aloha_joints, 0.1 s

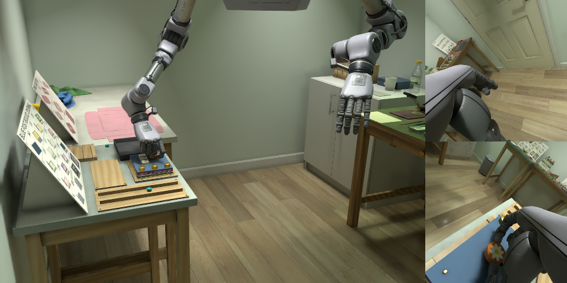R joints -34 32 96 74 -49 -84, 175 -349 36, -1 1 -100, 47 88 0, 15, tips 15 25 108, 23 66 109, 5 45 63, -12 43 56, -28 40 51. L joints -55 26 143 -1 -51 26, 217 314 266, 0 0 -100, -100 0 0, 96, tips 15 12 123, 26 -105 124, 5 -106 125, -16 -106 122, -40 -102 103. Torso joints 784. Base. Camera 1349 435 595, -85 -40 -33, -42 91 0
[-0.969, 0.446, 2.498, -0.024, -0.888, 0.461, 1.00, 0.015, 0.012, 0.123, 0.026, -0.105, 0.124, 0.005, -0.106, 0.125, -0.016, -0.106, 0.122, -0.040, -0.102, 0.103, -0.594, 0.554, 1.673, 1.283, -0.856, -1.472, 0.16, 0.015, 0.025, 0.108, 0.023, 0.066, 0.109, 0.005, 0.045, 0.063, -0.012, 0.043, 0.056, -0.028, 0.040, 0.051, 0.784, 0.000, 0.000, 0.000]

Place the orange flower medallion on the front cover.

[-0.968, 0.446, 2.498, -0.024, -0.889, 0.460, 1.00, 0.015, 0.012, 0.123, 0.026, -0.105, 0.124, 0.005, -0.106, 0.125, -0.016, -0.106, 0.122, -0.040, -0.102, 0.103, -0.599, 0.544, 1.663, 1.284, -0.853, -1.479, 0.00, 0.016, 0.030, 0.107, 0.023, 0.060, 0.107, 0.005, 0.045, 0.063, -0.012, 0.043, 0.056, -0.027, 0.040, 0.051, 0.784, 0.000, 0.000, 0.000]
